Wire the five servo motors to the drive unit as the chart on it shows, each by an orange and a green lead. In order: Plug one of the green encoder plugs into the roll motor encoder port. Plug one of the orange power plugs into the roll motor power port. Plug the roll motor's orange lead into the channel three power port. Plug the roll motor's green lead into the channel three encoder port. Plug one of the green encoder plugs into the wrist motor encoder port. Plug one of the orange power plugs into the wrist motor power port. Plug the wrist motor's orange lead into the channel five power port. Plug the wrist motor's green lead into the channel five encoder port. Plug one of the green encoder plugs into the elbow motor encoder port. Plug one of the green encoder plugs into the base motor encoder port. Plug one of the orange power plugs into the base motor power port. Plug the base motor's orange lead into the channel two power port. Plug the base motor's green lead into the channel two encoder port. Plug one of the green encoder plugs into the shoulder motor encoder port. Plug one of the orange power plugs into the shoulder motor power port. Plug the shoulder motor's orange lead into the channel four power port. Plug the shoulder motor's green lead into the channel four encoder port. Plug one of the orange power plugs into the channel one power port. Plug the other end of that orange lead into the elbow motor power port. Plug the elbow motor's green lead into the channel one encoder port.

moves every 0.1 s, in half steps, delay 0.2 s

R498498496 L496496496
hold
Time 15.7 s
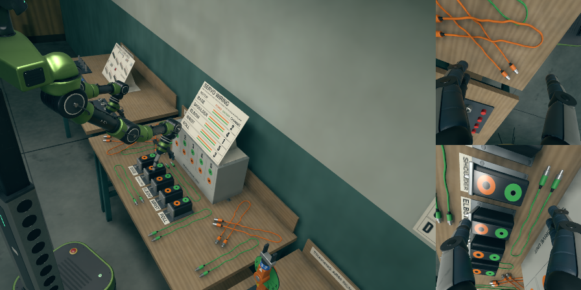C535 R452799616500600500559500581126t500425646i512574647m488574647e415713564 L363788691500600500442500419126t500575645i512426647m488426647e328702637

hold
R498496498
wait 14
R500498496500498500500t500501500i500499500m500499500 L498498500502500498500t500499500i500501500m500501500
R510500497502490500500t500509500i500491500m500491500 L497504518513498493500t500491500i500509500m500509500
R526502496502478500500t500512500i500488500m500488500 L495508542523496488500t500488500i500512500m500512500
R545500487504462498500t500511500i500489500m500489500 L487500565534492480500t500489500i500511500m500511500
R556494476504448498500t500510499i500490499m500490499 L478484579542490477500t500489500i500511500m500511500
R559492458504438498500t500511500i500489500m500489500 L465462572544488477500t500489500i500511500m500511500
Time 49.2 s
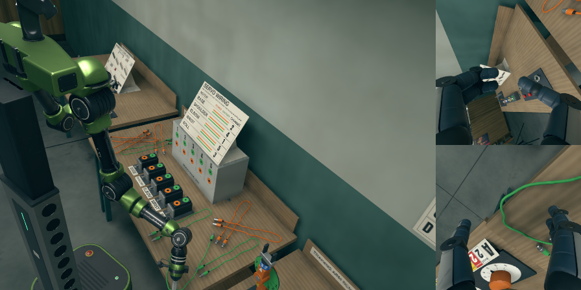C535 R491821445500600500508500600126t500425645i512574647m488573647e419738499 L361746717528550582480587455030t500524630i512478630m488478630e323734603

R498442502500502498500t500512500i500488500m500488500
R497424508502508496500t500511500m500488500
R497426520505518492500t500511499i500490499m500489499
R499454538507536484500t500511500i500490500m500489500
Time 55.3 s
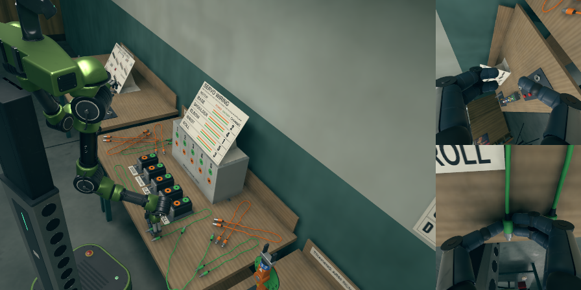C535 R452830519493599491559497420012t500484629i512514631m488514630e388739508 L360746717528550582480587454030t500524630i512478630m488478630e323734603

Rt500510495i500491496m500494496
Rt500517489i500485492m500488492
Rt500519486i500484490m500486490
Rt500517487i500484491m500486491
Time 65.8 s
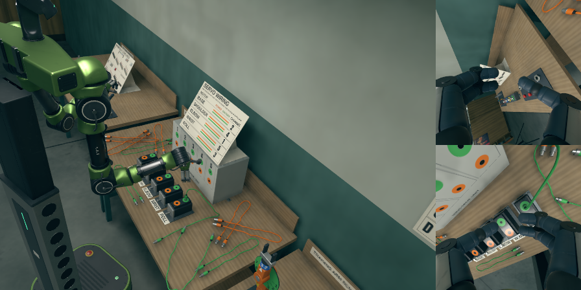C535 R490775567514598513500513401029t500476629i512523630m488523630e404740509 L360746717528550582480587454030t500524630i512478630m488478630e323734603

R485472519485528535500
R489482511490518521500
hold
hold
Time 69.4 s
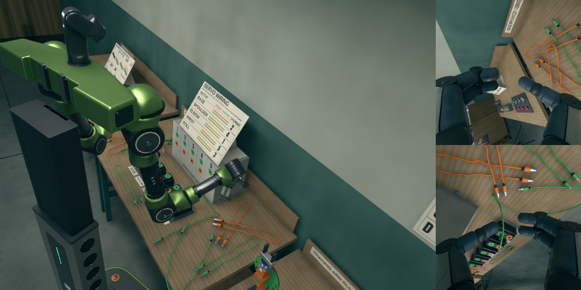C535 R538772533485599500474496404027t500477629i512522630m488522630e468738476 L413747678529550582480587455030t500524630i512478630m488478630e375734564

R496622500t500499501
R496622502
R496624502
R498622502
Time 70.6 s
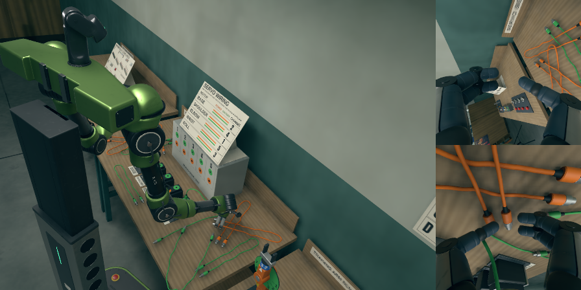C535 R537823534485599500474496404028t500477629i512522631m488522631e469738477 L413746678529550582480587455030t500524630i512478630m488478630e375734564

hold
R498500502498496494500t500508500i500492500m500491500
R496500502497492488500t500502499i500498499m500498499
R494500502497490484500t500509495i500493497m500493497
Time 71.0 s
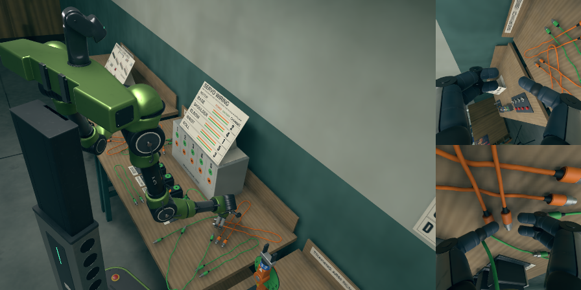C535 R537823534485599500474496404027t500477630i512522631m488522631e469738477 L413746678529550582480587455030t500524630i512478630m488478630e375734564

R496500502497492484500t500505500i500495500m500495500
R496508500497494488500t500503501i500496501m500496501
R498514500t500502503i500497502m500497502
R498520500t500503501i500496500m500496500
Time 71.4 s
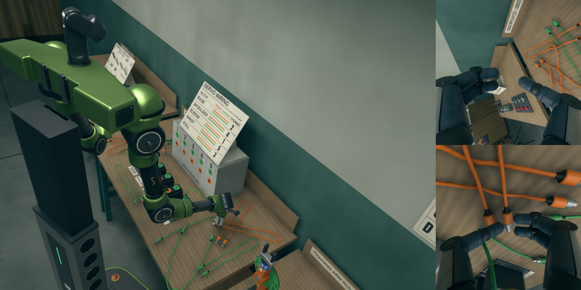C535 R537823534494600497478496402012t500485628i512515629m488515630e466739476 L413746678529550582480587455030t500524630i512478630m488478630e375734564

R500518500t500508496i500494497m500494497
R500514498t500502500i500497500m500498500
Rt500506497i500496498m500495498
Rt500502499i500499500m500498500
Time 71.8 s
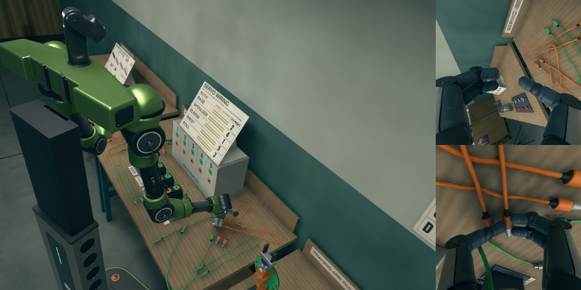C535 R537827534496600496479496402003t500490628i512510629m488510629e466739477 L413746678529550582480587455030t500524630i512478630m488478630e375734564

Rt500502499m500499500
hold
Ri500500501
hold
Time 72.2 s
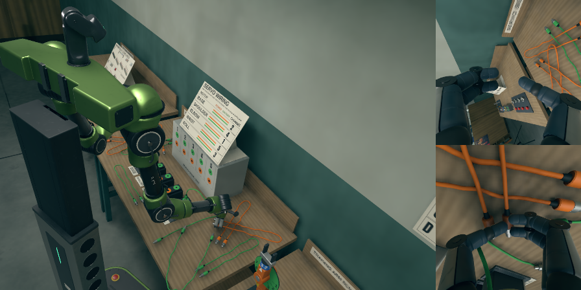C535 R537827534496600497479496402001t500490628i512509629m488509629e467738477 L413746678529549582480587455030t500524630i512478630m488478630e375734564

hold
hold
R496504496
R496504494
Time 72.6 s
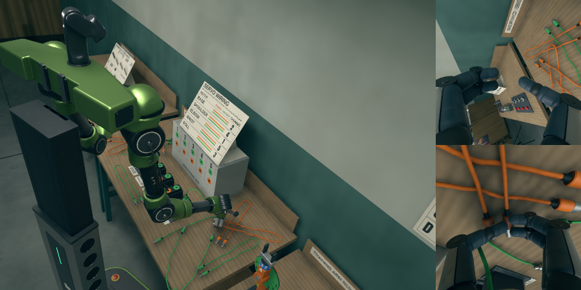C535 R537827534496600497479496402001t500490628i512509629m488509629e467739477 L413746678529550582480587455030t500524630i512478630m488478630e375734564

R495504492
R495504486
R493504481m500499500
R494504477i500499500
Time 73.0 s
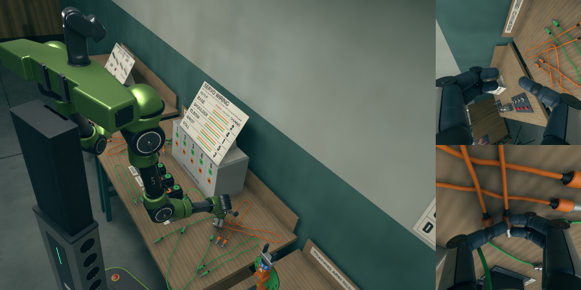C535 R537826534496600497479496402001t500491627i512509629m488509629e467739477 L413746678529550582480587455030t500524630i512478630m488478630e375734564

R494504477
R494504475
R492504475t500499502
R492504477t500495504i500502501m500502501
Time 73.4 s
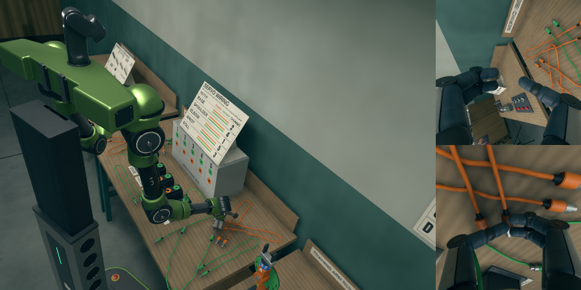C535 R536826531496600497479496402000t500493626i512509630m488508629e465739475 L413746678529550582480587455030t500524630i512478630m488478630e375734564

R493504479t500494505
Rt500493505
Rt500493505m500501501
hold
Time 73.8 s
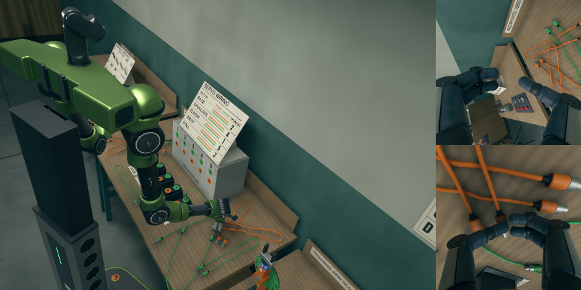C535 R535826528496600497479496402001t500491627i512510630m488509630e463739474 L413746678529550582480587455030t500524630i512478630m488478630e375734564

R500500500500500500500t500494505
Rt500494505
hold
hold
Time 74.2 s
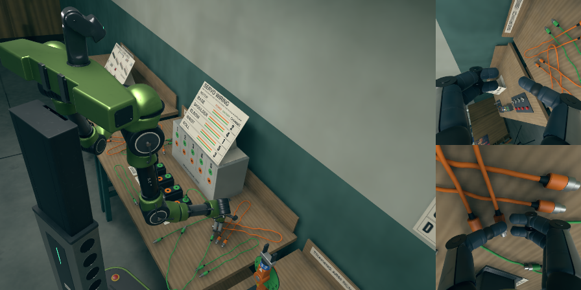C535 R535826528496600497479496402004t500489629i512510630m488510631e463739474 L413746678529549582480587455030t500524630i512478630m488478630e375734564

hold
hold
hold
hold
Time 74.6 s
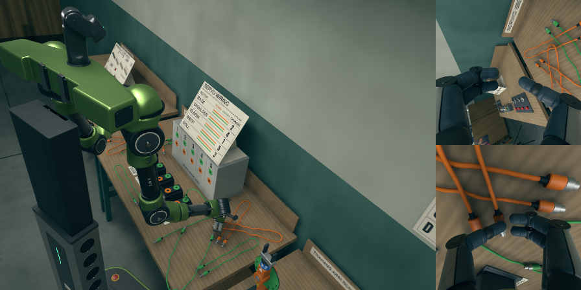C535 R536826528496600497479497402005t500488630i512510630m488510631e463739474 L413746678529549582480587455030t500524630i512478630m488478630e375734564

hold
R498494498500500502500t500488502i500507500m500507500
R498484496500500504500t500481502i500512500m500512500
R498480496501500508500t500481501
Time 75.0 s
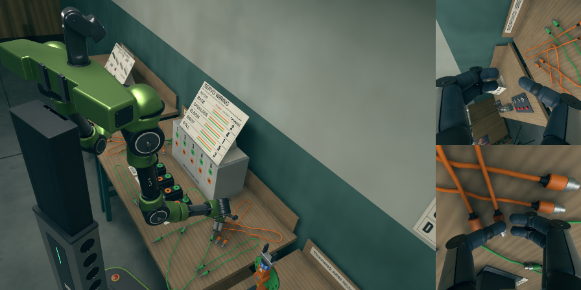C535 R536826528496600497479496402005t500488630i512510630m488510631e463739474 L413746678529549582480587455030t500524630i512478630m488478630e375734564

R496482496503500514500t500488499
R496484496503500516500t500502498
R498486496503500516500t500507498
hold
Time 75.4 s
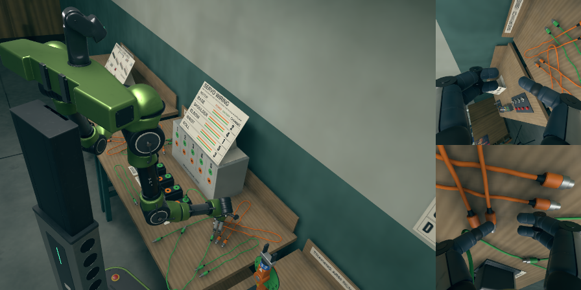C535 R535823527491600498479496402036t500469631i512522630m488521631e463739474 L413746678529550582480587455030t500524630i512478630m488478630e375734564

R498496498t500504499
hold
Rt500501500
hold
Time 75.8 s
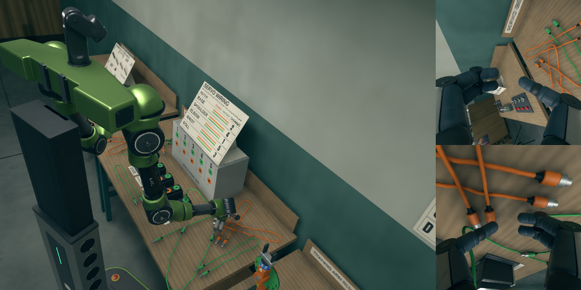C535 R535822527485599499480496402028t500476630i512522630m488522631e466739475 L413746678529550582480587455030t500524630i512478630m488478630e375734564

hold
R501502512500506502500
R504508524500512502500
R506512532500516500500
R506516531502514500500
R503524520
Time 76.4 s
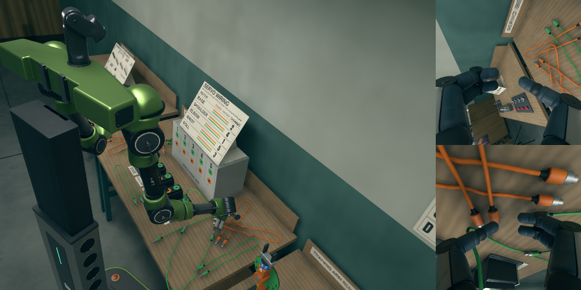C535 R535822530484599499476495403028t500477630i512522630m488522631e467739475 L413746678529550582480587455030t500524630i512478630m488478630e375734564

R501530508
R498528498500502500500
R495520490
R495512486
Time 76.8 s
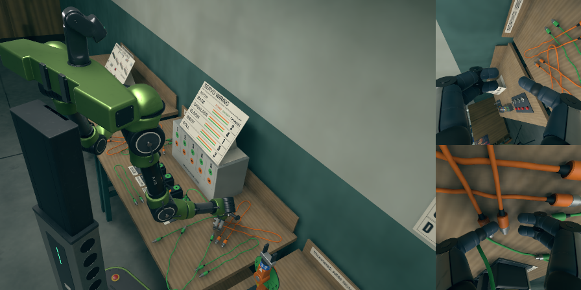C535 R536827533484599501471496404028t500477630i512522630m488522631e469738477 L413746678529550582480587455030t500524630i512478630m488478630e375734564

R493510483
R493510483
R493508483
R495506486
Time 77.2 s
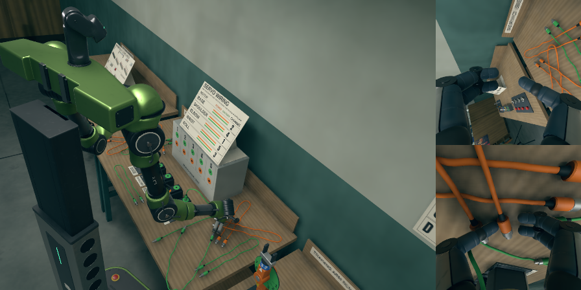C535 R535829531484599501470496405028t500477630i512522630m488522631e469738477 L413746678529550582480587455030t500524630i512478630m488478630e375734564

hold
R496506494t500501500
hold
hold
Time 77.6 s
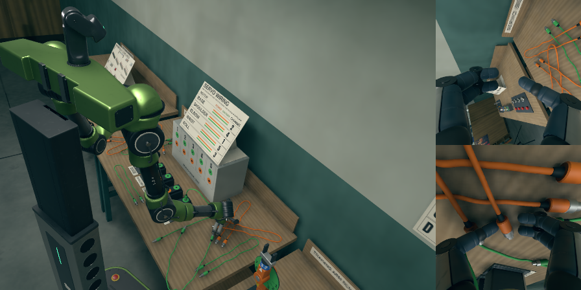C535 R535830530484599501470496405028t500476629i512522630m488522631e469738476 L413746678529550582480587455030t500524630i512478630m488478630e375734564

hold
Rt500503501i500497500m500497500
Rt500504501i500495500m500495500
Rt500504501
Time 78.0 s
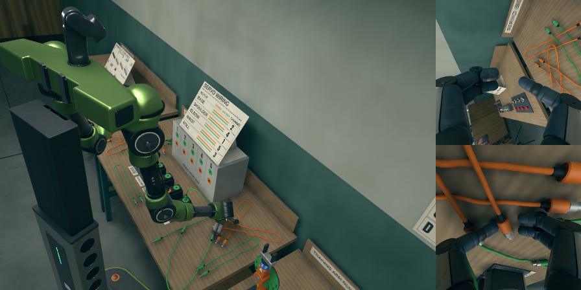C535 R535830530484599501470496405028t500477629i512522630m488522630e468738476 L413747678529550582480587455030t500524630i512478630m488478630e375734564

Rt500504501i500495500m500495500
Rt500504501i500495500m500495500
Rt500499501i500495500m500501500
Ri500495500m500501500
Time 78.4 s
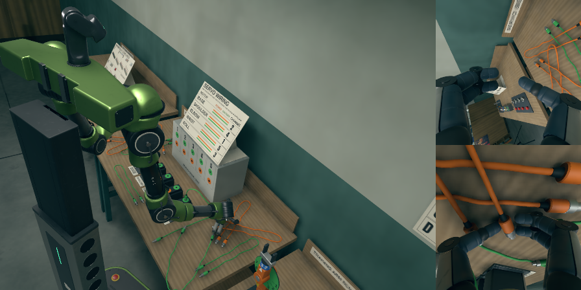C535 R535830530484599501470496405019t500481629i512517630m488517631e468738476 L413746678529550582480587455030t500524630i512478630m488478630e375734564

Ri500495500
Rt500503499i500498499m500496499
Rt500512494i500494496m500490496
Rt500519488i500488492m500484492
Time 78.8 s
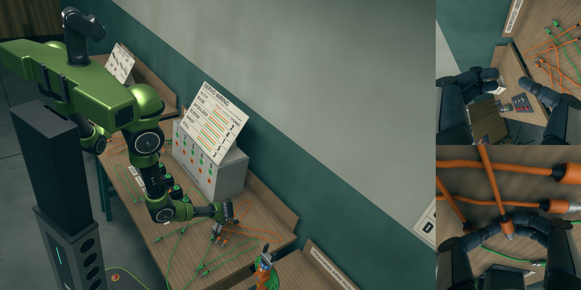C535 R535830529484599501470496405016t500481629i512512631m488518631e468738476 L413746678529549582480587455030t500524630i512478630m488478630e375734564

R498504498500500500500t500520486i500486491m500484491
Rt500518487i500485491
Rt500517489i500485492
hold
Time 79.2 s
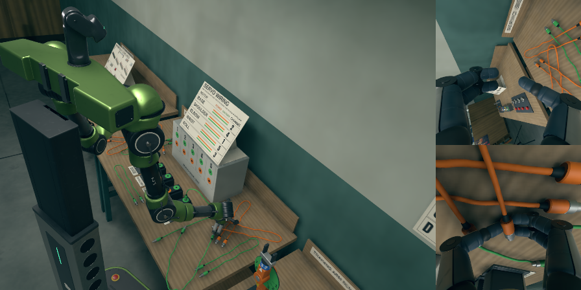C535 R535830529484599501470496405011t500485626i512512629m488515630e468738476 L413746678529550582480587455030t500524630i512478630m488478630e375734564

hold
hold
hold
hold
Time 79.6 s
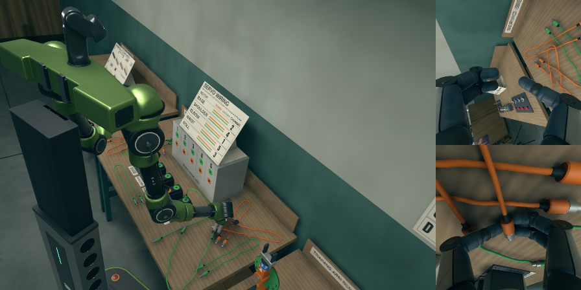C535 R535830529484599501470496405011t500485626i512512629m488515630e468738476 L413746678529550582480587455030t500524630i512478630m488478630e375734564

hold
R498474500
R498444500
R500412500t500515492
R498396498500498498500t500512495i500488493m500488494
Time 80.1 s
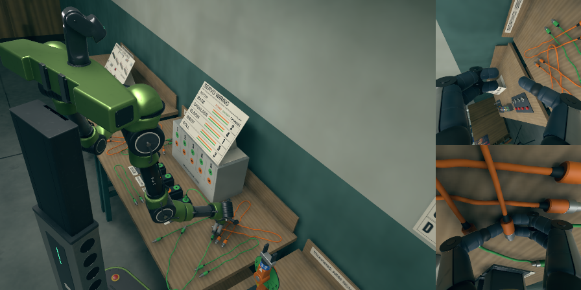C535 R535830529484599501470496405011t500485626i512512630m488515630e468738476 L413746678529550582480587455030t500524630i512478630m488478630e375734564

R500378500507492492500t500513494i500487492m500487493
R500368502511482485500t500515491i500486491m500485492
R498356504520472477500t500517489i500484490m500484491
R494348506524464470500
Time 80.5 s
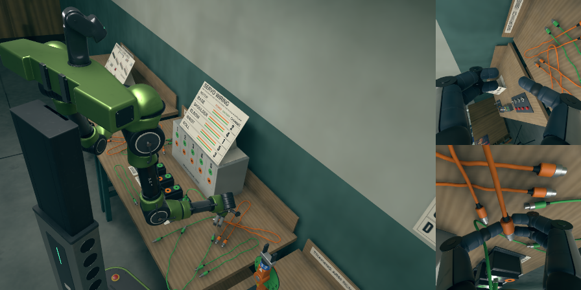C535 R535813530486599502472498404012t500485627i512512630m488515630e462739473 L413746678529550582480587455030t500524630i512478630m488478630e375734564

R488344505529460466500
R482342505529458464500
R473344506531458462500
R469344508531456462500
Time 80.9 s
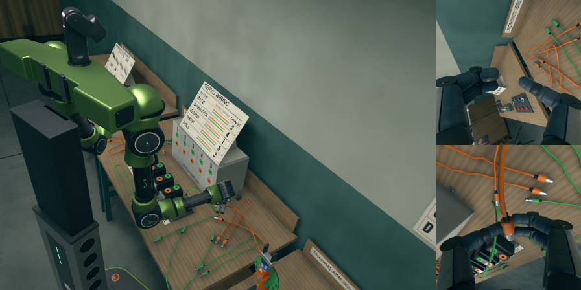C535 R535787531501599514491514401011t500485627i512512630m488515630e454740469 L413746678529550582480587455030t500524630i512478630m488478630e375734564

R465346507533456460500
R461348509533454460500
R457350513533454458500
R455350517533452458500
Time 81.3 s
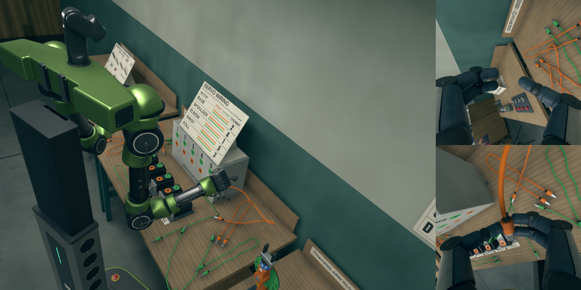C535 R530760533517593533521530407011t500485627i512512630m488515630e448740466 L413746678529549582480587455030t500524630i512478630m488478630e375734564

R457352519533452456500
R462352521533450456500
R479352518533454456500
R497354514533458458500
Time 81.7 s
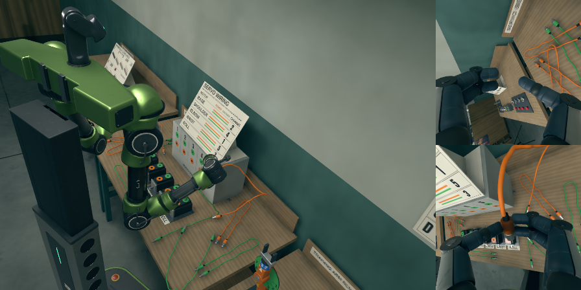C535 R523734536526578556553537424011t500485627i512512630m488515630e447739466 L413746678529549582480587455030t500524630i512478630m488478630e375734564

R518372507531468464500
R532392498526476472500
R541416493522484478500
R545434489519490483500
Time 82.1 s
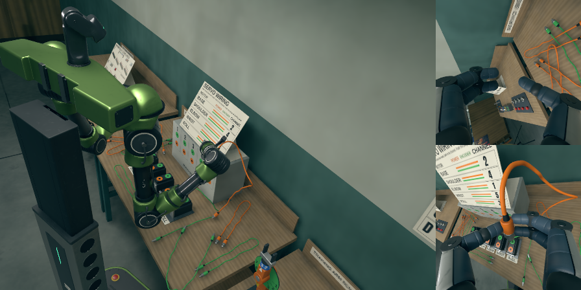C535 R521709539527559576578533447011t500485627i512512630m488515630e458740470 L413746678529550582480587455030t500524630i512478630m488478630e375734564

R549448490517494487500t500516491i500484489
R553456488517494491500
R559466488515496493500
R563476487514498495500
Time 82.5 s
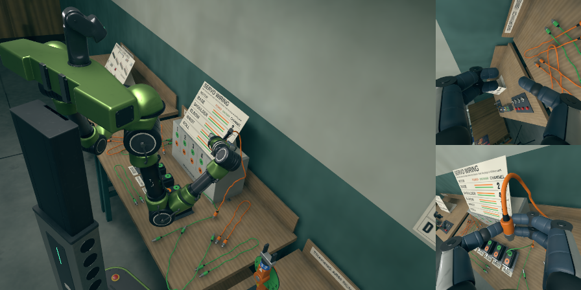C535 R529696538527546584585530457011t500485627i512512630m488515630e471738472 L413746678529550582480587455030t500524630i512478630m488478630e375734564

R567484487514500497500
R569492485512502499500
R567500485512504501500
R567508485512504501500
